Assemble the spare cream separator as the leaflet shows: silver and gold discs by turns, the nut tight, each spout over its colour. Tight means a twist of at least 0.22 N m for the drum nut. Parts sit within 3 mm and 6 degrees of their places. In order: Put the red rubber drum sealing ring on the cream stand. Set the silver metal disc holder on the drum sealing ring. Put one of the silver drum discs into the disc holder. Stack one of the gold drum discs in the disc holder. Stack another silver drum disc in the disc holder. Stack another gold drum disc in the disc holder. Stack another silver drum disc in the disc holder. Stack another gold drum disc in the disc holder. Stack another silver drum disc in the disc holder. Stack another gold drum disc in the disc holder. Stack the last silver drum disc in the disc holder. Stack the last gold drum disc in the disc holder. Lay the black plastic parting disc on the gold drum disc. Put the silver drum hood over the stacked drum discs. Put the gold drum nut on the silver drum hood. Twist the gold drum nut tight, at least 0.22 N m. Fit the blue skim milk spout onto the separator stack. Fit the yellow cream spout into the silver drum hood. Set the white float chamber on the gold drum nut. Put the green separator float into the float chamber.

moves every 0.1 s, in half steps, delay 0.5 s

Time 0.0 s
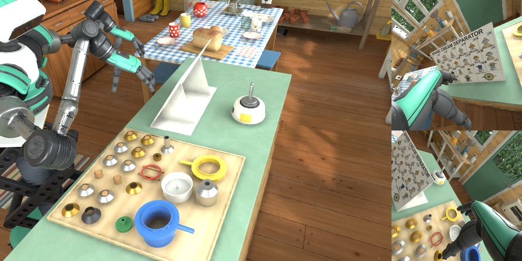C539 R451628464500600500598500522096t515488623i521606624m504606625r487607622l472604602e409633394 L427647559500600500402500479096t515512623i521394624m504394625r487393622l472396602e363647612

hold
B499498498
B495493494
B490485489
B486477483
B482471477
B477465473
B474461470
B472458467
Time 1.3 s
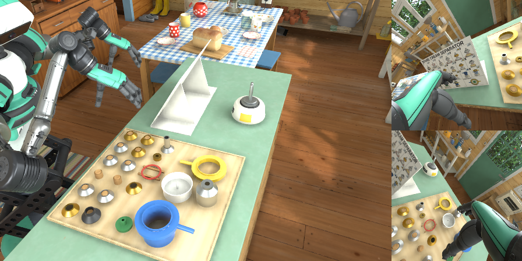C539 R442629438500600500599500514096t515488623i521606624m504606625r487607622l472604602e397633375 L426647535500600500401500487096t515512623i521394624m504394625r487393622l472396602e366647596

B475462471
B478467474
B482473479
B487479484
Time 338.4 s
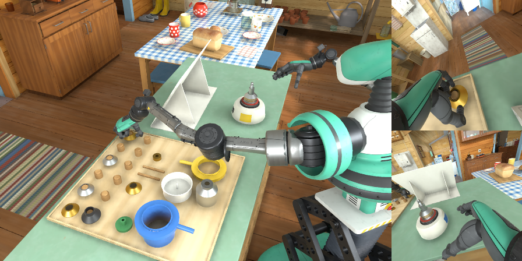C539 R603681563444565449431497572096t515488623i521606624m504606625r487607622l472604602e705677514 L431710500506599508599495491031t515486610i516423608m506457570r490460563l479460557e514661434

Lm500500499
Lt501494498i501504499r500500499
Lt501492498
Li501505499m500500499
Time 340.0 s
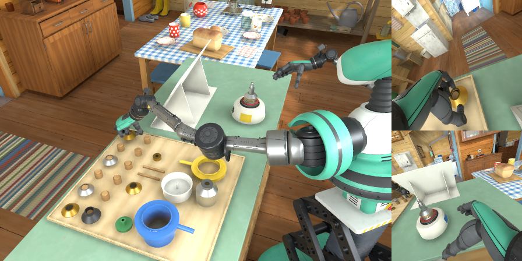C539 R603681563444565449431497572096t515488623i521606624m504606625r487607622l472604602e705677514 L431708500506599508599495491028t517485609i517428606m506456568r490459560l478460555e514661434

Lt500502504i499494505m500500501r500500501l500500501
Lt499502502i498494506m500500503r500500502l500500502
Lt499500498i499495505m500500504l501501503
Lm500500504r500500502
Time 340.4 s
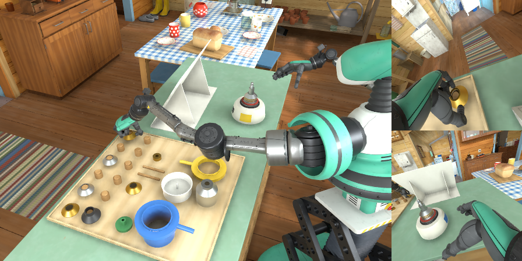C539 R602681563444565449431497572096t515488623i521606624m504606625r487607622l472604602e705677514 L430709500506599508599495491030t517487610i517427606m506457568r490459561l478460555e514661434

L500500500502500500500i500499501m500500503r500500502l501501502
L500500500506500502500r500500502
L500498498510498503500r500500502l500500501
L500498498508498501500l500500501
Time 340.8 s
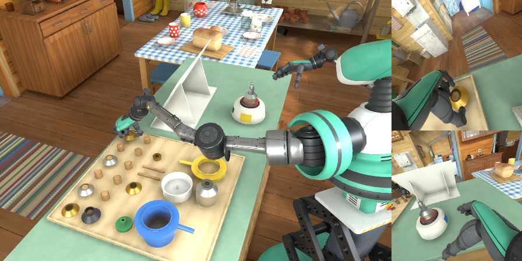C539 R603681563444565449431497572096t515488623i521606624m504606625r487607622l472604602e705677514 L430709500506599508599495491035t516489614i515420611m506457570r490459562l478460556e514661434

L502500498504500500500
L502500500
hold
L500498500
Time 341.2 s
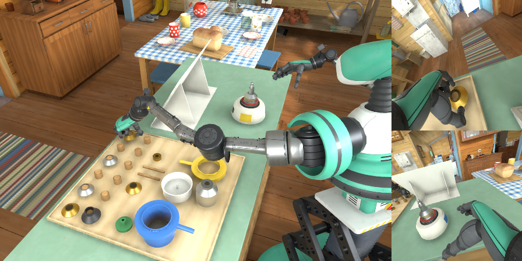C539 R603681563444565449431497572096t515488623i521606624m504606625r487607622l472604602e705677514 L430709500506599511599495491035t515488612i515419612m506457574r490460565l479461559e513661433

hold
hold
L500500500
hold
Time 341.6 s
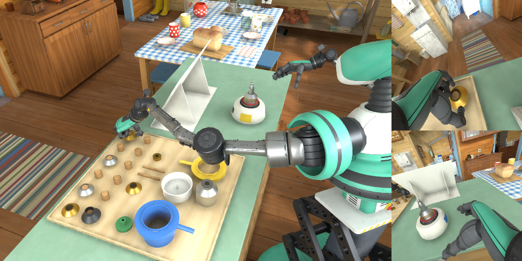C539 R603681563444565449431497572096t515488623i521606624m504606625r487607622l472604602e705677514 L431709500505599513600496491035t515488611i515419612m506457574r490460566l479461560e513662430

L500502500
L500504500
L500506500
L500504500
L502504500
Lm500499501
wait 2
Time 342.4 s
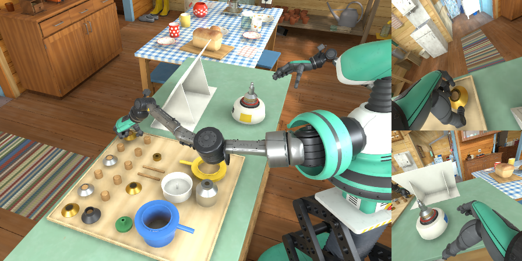C539 R603681563444565449431497572096t515488623i521606624m504606625r487607622l472604602e705677514 L430710500505599513600496491035t515488611i515419612m506457574r490460566l479461560e513662430

hold
Lt501495495i501505495
Lm500500501
Lt499500500
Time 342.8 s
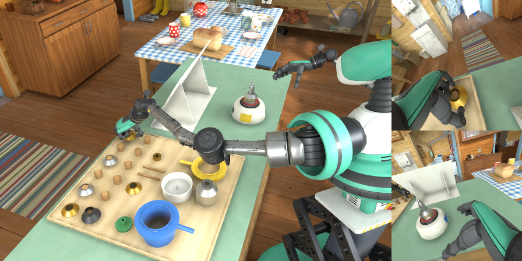C539 R603681563444565449431497572096t515488623i521606624m504606625r487607622l472604602e705677514 L431710500505599514600496491036t515488611i515419612m506457573r490460566l479461560e513662430

Lt499497500i500503499
Lt499490499i501510498m500500498r500500498l500499498
Lt500491498i501507499m500500497r500500497l501500497
hold
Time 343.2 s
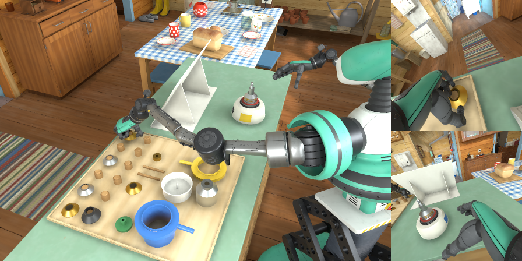C539 R603681563444565449431497572096t515488623i521606624m504606625r487607622l472604602e705677514 L431710500505599513600496491032t516486609i516422609m506456574r490460566l479461560e513662430

Li501507498m500500497r500500497l500500498
Lt501491498i501508498m500500497r500499498l500499498
Lt501490498i501509498r500499498
hold
